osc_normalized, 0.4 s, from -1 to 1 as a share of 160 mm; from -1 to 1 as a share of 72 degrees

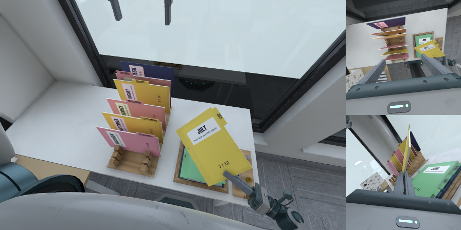R 325 -182 162, 48 88 2, 63 -33 -70, 4. L 538 181 657, 0 0 -100, 0 -100 0, 128. Base. Head 12 54. Camera 125 14 819, 57 12 -81, 20 -98 0

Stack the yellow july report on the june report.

[-0.002, 0.120, -0.082, 0.132, 0.132, -0.136, 1.00, 0.000, 0.002, 0.000, 0.000, 0.000, 0.000, -1.00, 0.000, 0.000, 0.000, 0.000, 0.000]
